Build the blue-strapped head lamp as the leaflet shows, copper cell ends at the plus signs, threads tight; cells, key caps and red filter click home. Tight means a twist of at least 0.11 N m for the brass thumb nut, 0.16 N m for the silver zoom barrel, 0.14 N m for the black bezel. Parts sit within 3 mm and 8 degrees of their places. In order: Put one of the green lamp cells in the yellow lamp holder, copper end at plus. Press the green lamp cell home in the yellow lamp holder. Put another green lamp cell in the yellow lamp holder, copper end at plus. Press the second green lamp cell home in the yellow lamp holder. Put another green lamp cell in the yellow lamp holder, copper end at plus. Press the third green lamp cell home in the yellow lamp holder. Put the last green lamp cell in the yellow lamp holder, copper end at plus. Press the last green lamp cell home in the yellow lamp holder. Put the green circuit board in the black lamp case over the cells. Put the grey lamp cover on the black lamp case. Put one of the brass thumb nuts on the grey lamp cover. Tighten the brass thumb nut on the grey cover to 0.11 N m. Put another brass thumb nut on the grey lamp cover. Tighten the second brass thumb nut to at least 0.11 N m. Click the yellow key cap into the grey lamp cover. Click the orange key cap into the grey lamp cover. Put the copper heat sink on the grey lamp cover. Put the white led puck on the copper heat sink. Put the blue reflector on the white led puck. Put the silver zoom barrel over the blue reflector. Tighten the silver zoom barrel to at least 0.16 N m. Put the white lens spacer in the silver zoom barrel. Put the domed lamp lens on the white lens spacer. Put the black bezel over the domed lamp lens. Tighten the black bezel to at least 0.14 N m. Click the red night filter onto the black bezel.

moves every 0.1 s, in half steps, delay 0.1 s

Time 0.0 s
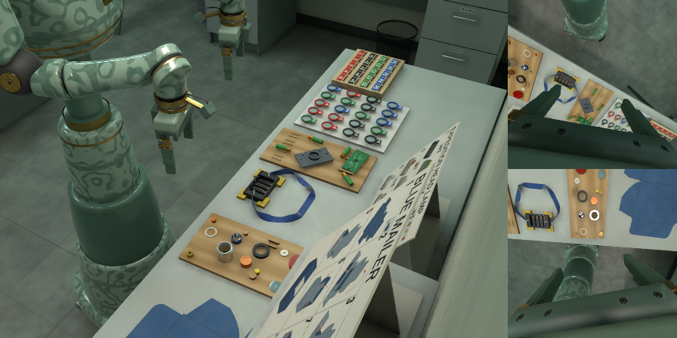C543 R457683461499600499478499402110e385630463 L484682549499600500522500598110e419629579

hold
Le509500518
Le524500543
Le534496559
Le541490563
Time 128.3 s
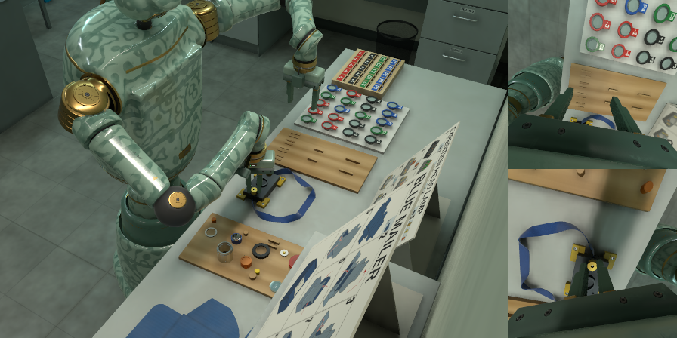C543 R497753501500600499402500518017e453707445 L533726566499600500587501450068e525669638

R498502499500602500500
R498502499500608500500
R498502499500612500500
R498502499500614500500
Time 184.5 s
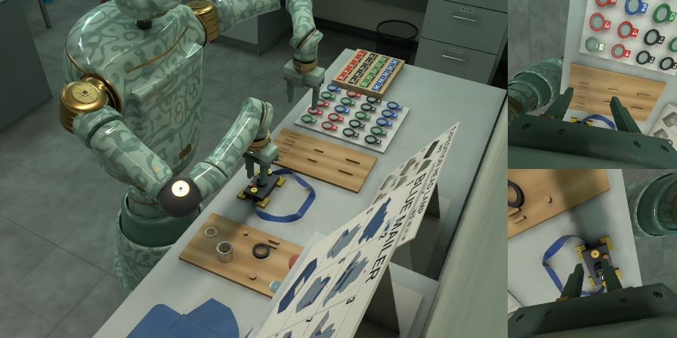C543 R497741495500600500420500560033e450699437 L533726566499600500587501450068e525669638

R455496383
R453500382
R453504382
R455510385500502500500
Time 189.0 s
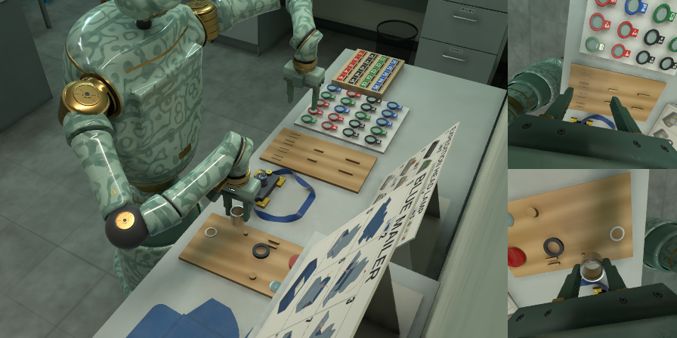C543 R489743476499600499407500537040e440700430 L533726566499600500587501450068e525669638

R543484616502466501500e592500575
R543490616503468499500e580508584
R539496609501470498500e567510586
R529506580501476498500e543514570
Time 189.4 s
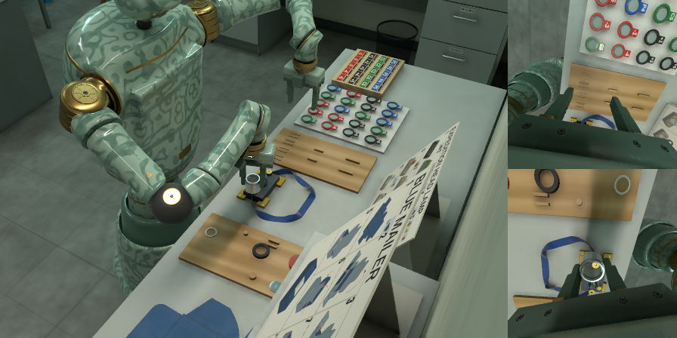C543 R499740501499600499401499513040e459700448 L533726566499600500587501450068e525669638

R519516554503484499500e521520546
R509512526503492499500e507516523
hold
hold
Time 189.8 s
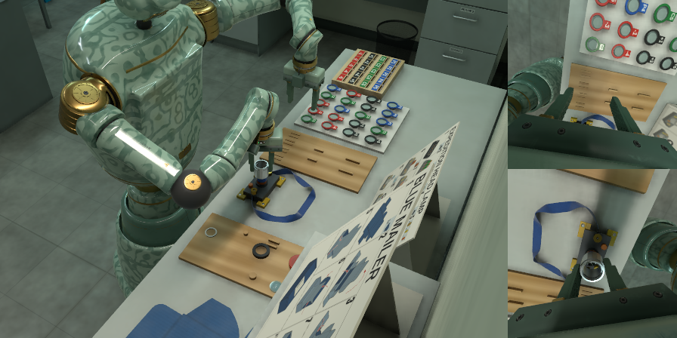C543 R502742511500600499400500502040e462703454 L533726566499600500587501450068e525669638

hold
R500500500
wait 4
R501500498
R501504498
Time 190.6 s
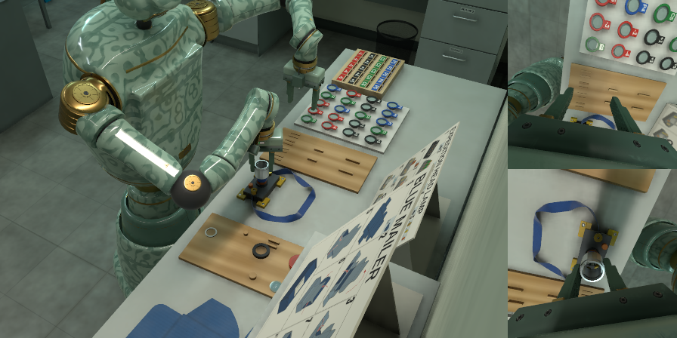C543 R502742511500600499400500502040e461703454 L533726566499600500587501450068e525669638

R500510500
R500516500
R498514499
R498510499
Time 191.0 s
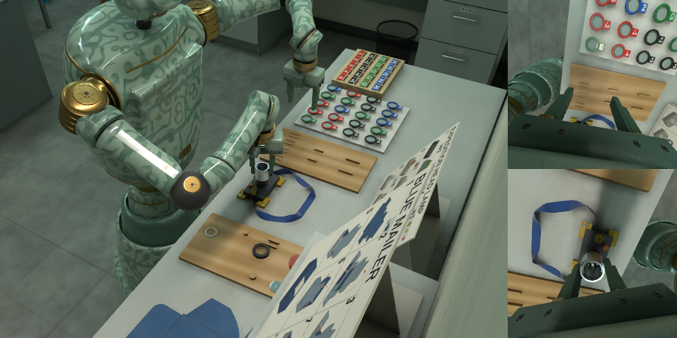C543 R503745511499600499400499502040e460706455 L533726566499600500587501450068e525669638

R500506500
R499502502
hold
hold
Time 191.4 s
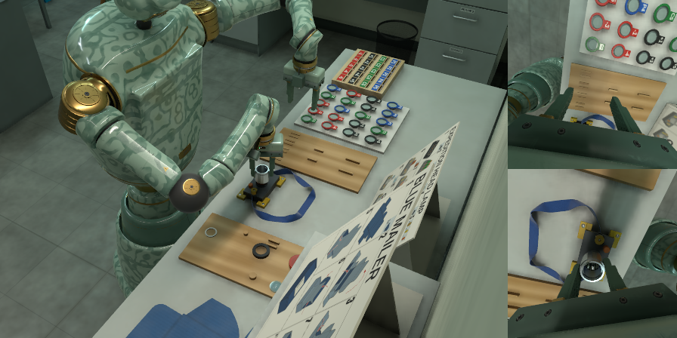C543 R503746511500600499400500502040e460706455 L533726566499600500587501450068e525669638

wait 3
R498502499
R498504499
R498508499
R500510500
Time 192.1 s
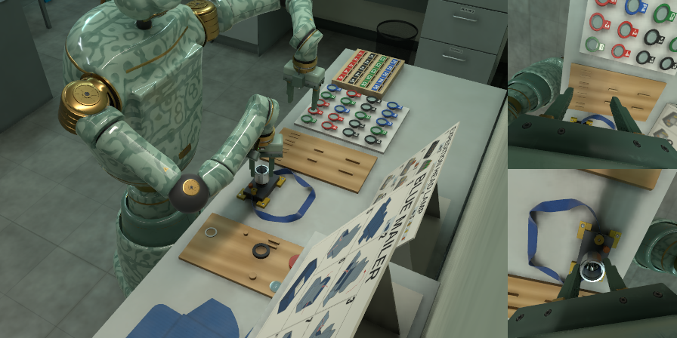C543 R502747511500600499400500502040e460707455 L533726566499600500587501450068e525669638

R499510502
R497508501
R498508499
R500506500
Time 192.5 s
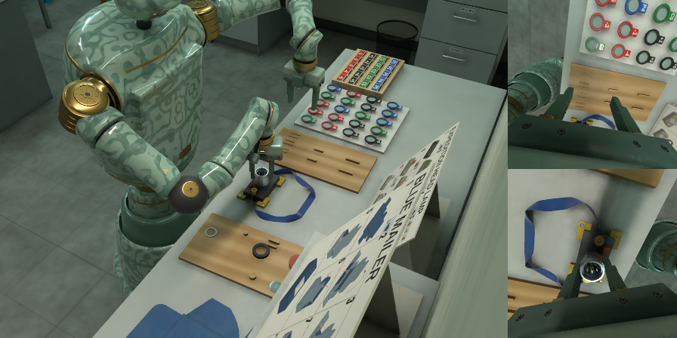C543 R502750511500600499400500502040e459709456 L533726566499600500587501450068e525669638

hold
R500500500
hold
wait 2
R500500500501540498500
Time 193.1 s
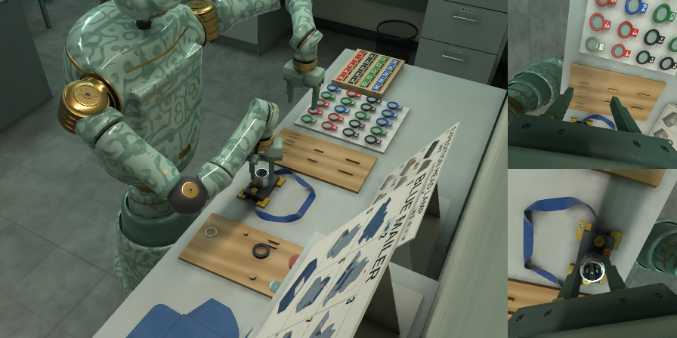C543 R502750511499600499400499502040e459709456 L533726566499600500587501450068e525669638

R500500500500582500500
R500500500500602500500e506480489
R500500500500608500500
R500500500500610500500
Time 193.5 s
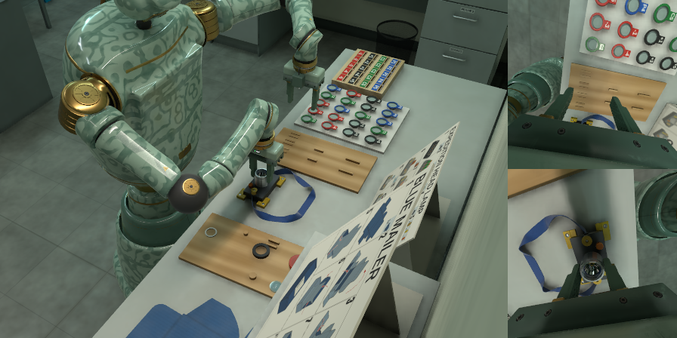C543 R502750511500600500426500568040e460705453 L533726566499600500587501450068e525669638

R498500499498612499500e507478492
R498500499500612500500
R501500498500612500500
R500500500500612500500
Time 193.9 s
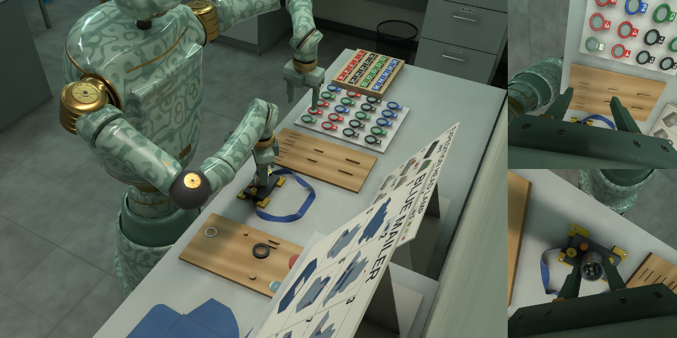C543 R502750511500600500502500600040e462699451 L533726566499600500587501450068e525669638

R500500500500612500500
R500500500500612500500e506478495
R498500499500612500500
R498500499500612500500
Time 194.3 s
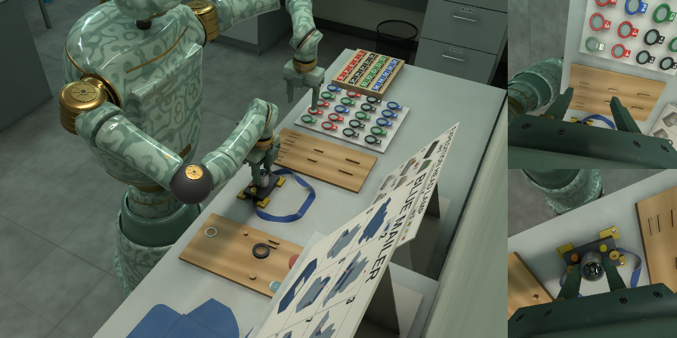C543 R502750511500600499577500564040e463694450 L533726566499600500587501450068e525669638

R500500500500610500500
R500500500500610500500
R500500500500610500500e504480499
R500500500500612500500
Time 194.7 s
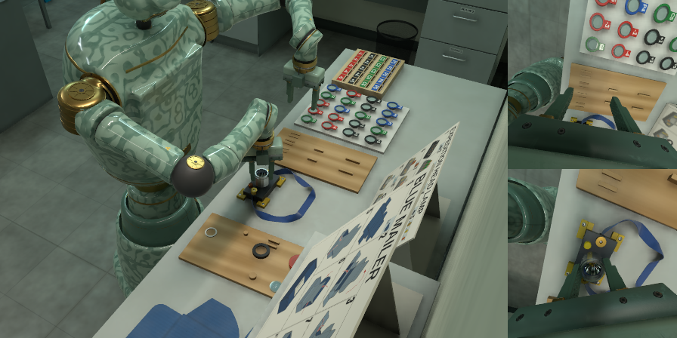C543 R502750510500600499599500485040e465688450 L533726566499600500587501450068e525669638

R500500500500612500500
R500500500500610500500
R500500500500612500500
R500500500500612500500
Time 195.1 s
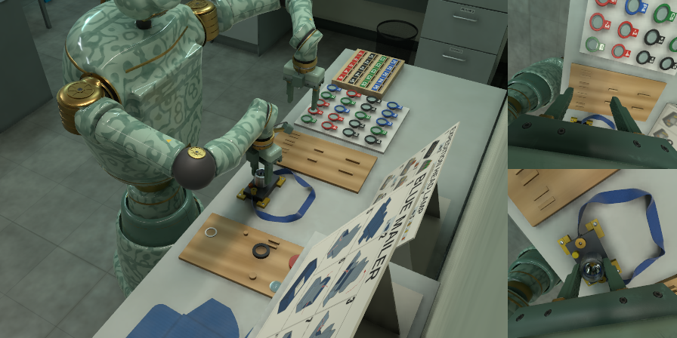C543 R502750511500600499554499416040e466681450 L533726566499600500587501450068e525669638

R500500500500612500500e504480501
R500500500501610498500
R500500500501612498500
R500500500500612500500
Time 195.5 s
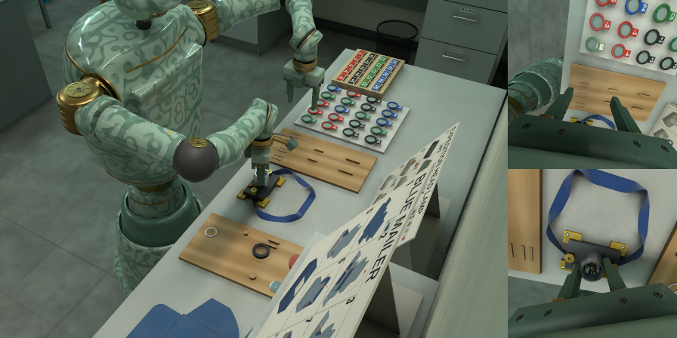C543 R502750511500600499472499404040e467676451 L533726566499600500587501450068e525669638

R500500500500610500500
R500500500500598500500
R500500500500582500510
R501498498500548500507
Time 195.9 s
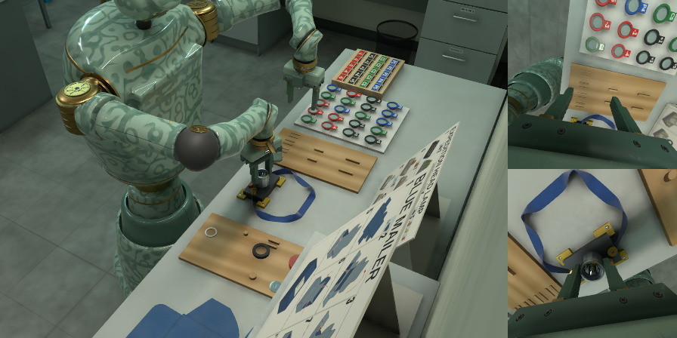C543 R503750511500600499414500448050e468670453 L533726566499600500587501450068e525669638

R500498500500508500500
R500498500501460498500
R499500502501420498500
R498500499500398500500e495534490
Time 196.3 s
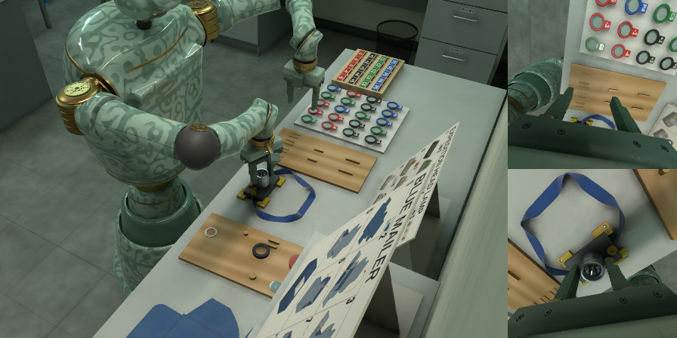C543 R503750511501600500429500429047e468671452 L533726566499600500587501450068e525669638

R498500499500390500500
R500500500500388500500
R499498502500388500500
R497500501500388500500
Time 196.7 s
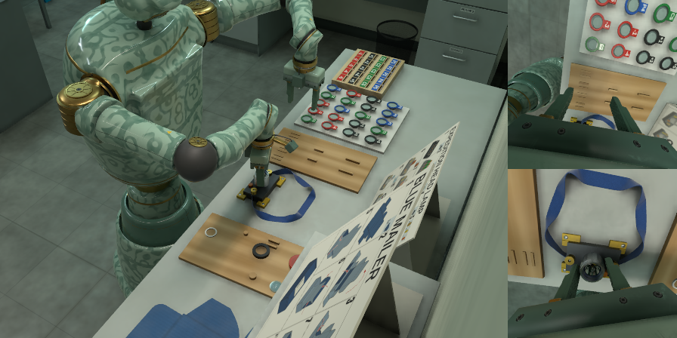C543 R503750511500600500506500400047e467678450 L533726566499600500587501450068e525669638

R498500499498386499500
R500500500498386499500
R500500500500388500500e492534499
R500500500500388500500
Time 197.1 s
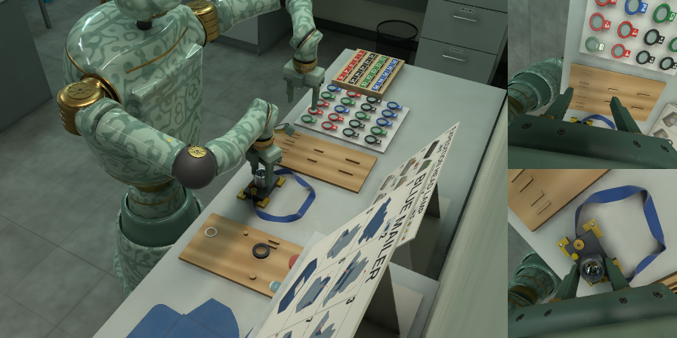C543 R503750511500600500580500440047e465685450 L533726566499600500587501450068e525669638

R498500499500388500500
R497500501500386500500
R499498502501388498500
R500498500501388498500
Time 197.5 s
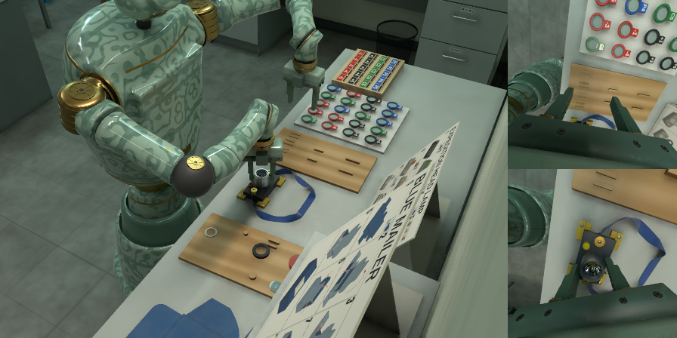C543 R502750511500600500598500521047e464690450 L533726566499600500587501450068e525669638

R500500500500388500500e492530504
R498500499498388499500
R498500499499388497500
R500500500500388500500
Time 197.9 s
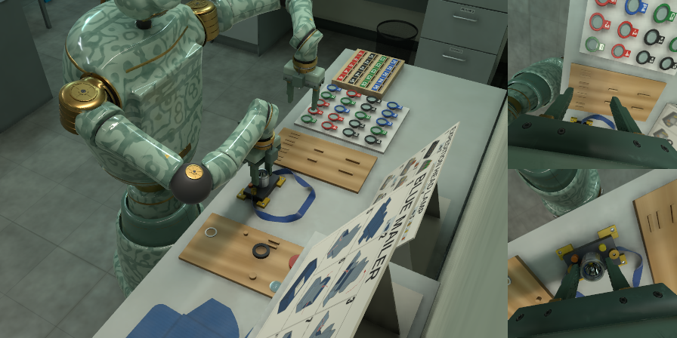C543 R502750511500600499548500588047e462696451 L533726566499600500587501450068e525669638

R500500500500388500500e494530506
R499500502500386500500
R500500500500388500500
R500498500501388498500
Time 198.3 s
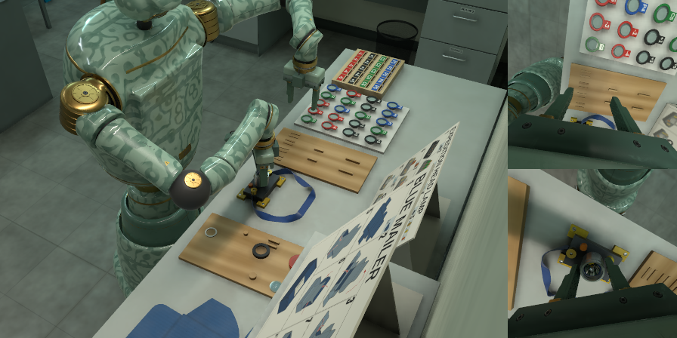C543 R503750510499600499465501594047e461702452 L533726566499600500587501450068e525669638

R497500501501388498500e489530509
R498500499500388500500
R498500499500388500500
R500498500500402500500e492524512
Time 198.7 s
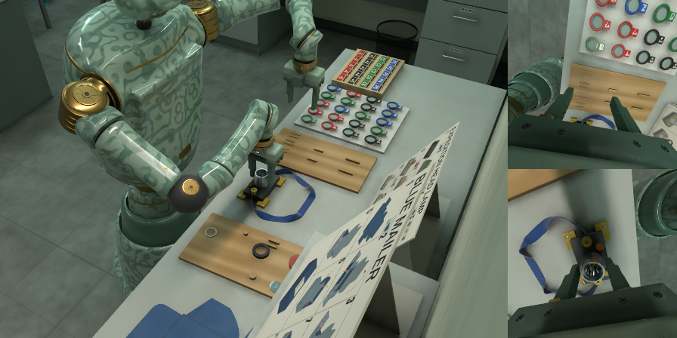C543 R502750510500600500406500535047e459707454 L533726566499600500587501450068e525669638

R499498502500418500500
R499500502500452500500
R498500499500484500483
hold
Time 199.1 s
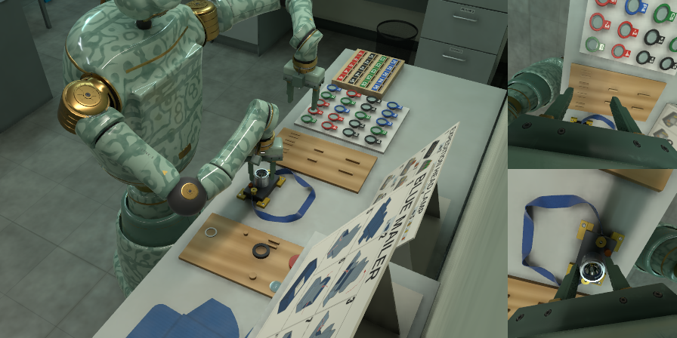C543 R502750511499600500400499495042e458710456 L533726566499600500587501450068e525669638

hold
hold
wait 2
R500500500498542499500
R500500500498584499500
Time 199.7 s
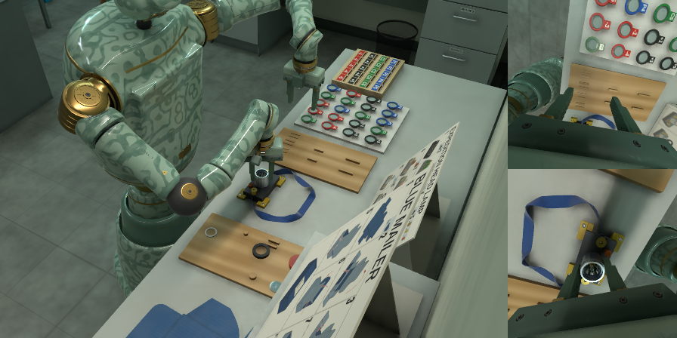C543 R502750511499600500400499500040e459709455 L533726566499600500587501450068e525669638

R500500500500602500500e506482489
R500500500500608500500
R500500500500612500500
R500500500500614500500
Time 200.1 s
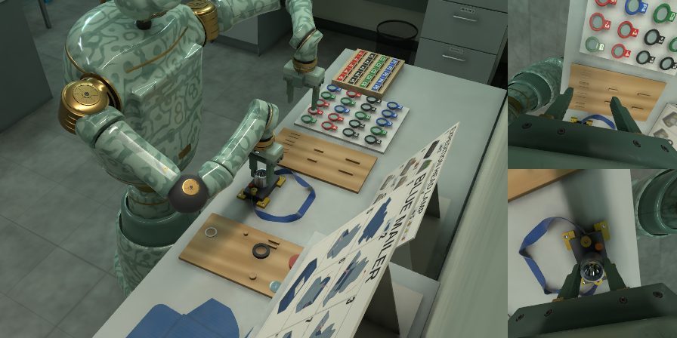C543 R502750511500600500430500571040e460704453 L533726566499600500587501450068e525669638

R500500500498614499500e507478492
R500500500500612500500
R500500500500612500500
R500500500500612500500
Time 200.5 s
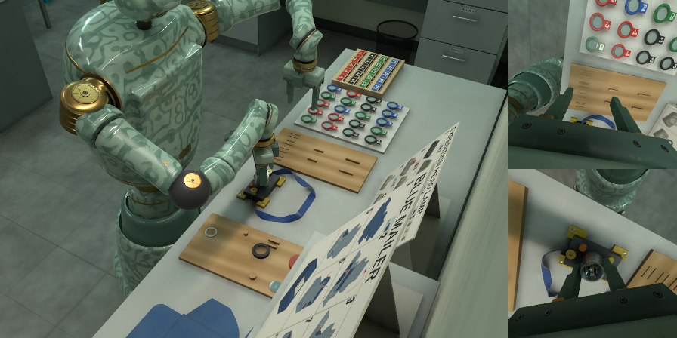C543 R502750511500600500508500600040e462698451 L533726566499600500587501450068e525669638

R500500500500612500500
R500500500500612500500e505478497
R498500499500614500500
R498500499500612500500
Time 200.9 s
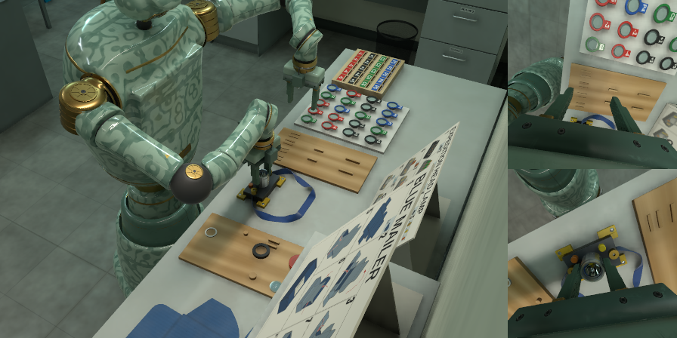C543 R502750511500600500581500559040e463693450 L533726566499600500587501450068e525669638

R500500500500612500500
R500500500500612500500
R500500500500612500500e504480499
R500500500500612500500
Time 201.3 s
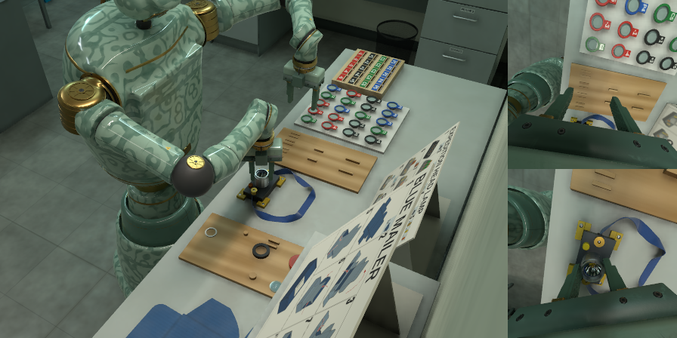C543 R502750511500600499597499477040e465687450 L533726566499600500587501450068e525669638

R500500500500614500500
R500500500502612501500
R500500500502614501500
R500500500500612500500
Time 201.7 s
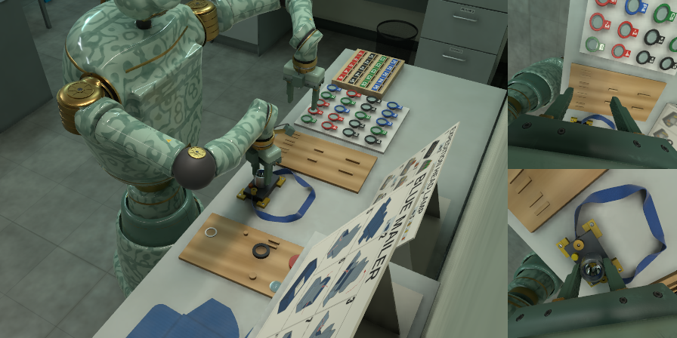C543 R503750511500600499546499411040e466681450 L533726566499600500587501450068e525669638

R500500500500612500500e504480501
R500500500500614500500
R500500500500612500500
R500500500501610498500
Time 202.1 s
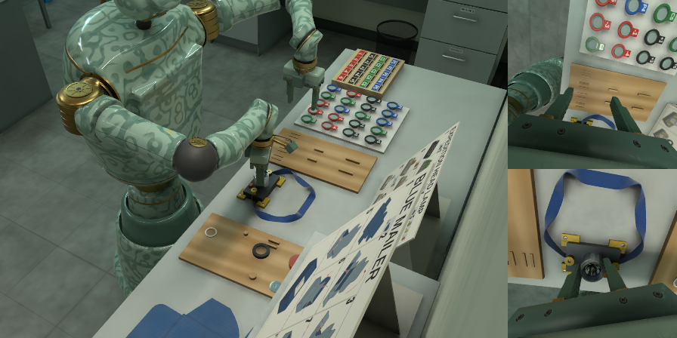C543 R503750511500600499462499407040e468675451 L533726566499600500587501450068e525669638

R500500500501600498500
R500500500500582500510
R500498500500548500507
hold
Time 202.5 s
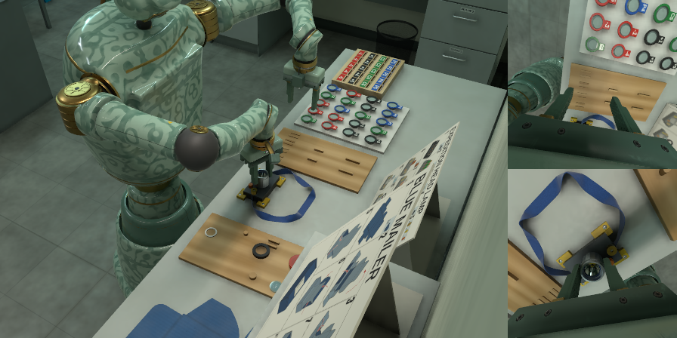C543 R503750510500600499412499452048e468670453 L533726566499600500587501450068e525669638

R497498501501502498500
R498500499501492498500
R500500500500458500500
R500500500500420500500
